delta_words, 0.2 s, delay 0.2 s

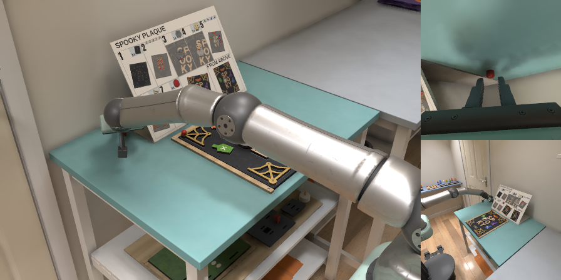R -262 710 1111, -16 65 74, -98 0 -21, 25. Base. Camera 1537, -1 56 83, 100 1 0

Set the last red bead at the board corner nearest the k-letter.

R down 11 B500500500
